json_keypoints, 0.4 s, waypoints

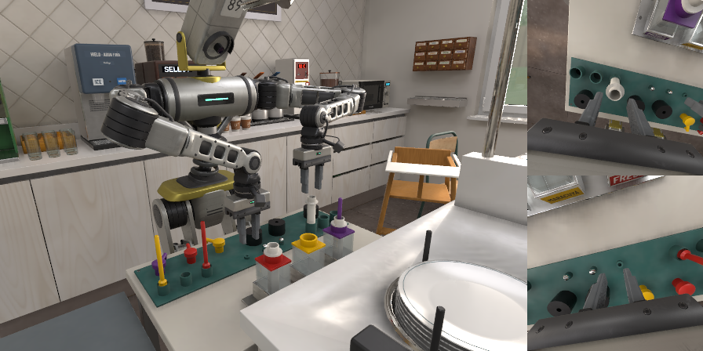R 321 -41 867, 0 0 -100, 1 -100 0, 30. L 318 189 954, 0 0 -100, 2 -100 0, 44. Base. Camera 977 -457 1279, -78 56 -30, 59 81 -2
{"right": {"points": [321.6, -40.9, 987.4, 321.2, -15.9, 867.5, 321.7, -65.6, 867.4]}, "left": {"points": [318.1, 188.6, 1074.4, 319.0, 157.0, 954.3, 317.8, 220.5, 954.4]}, "base": [0.0, 0.0, 0.000]}

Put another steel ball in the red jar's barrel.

{"right": {"points": [321.1, 2.5, 965.7, 320.4, 27.6, 845.8, 321.4, -22.1, 845.7]}, "left": {"points": [318.3, 189.0, 1074.6, 319.1, 157.3, 954.6, 318.0, 220.8, 954.6]}}
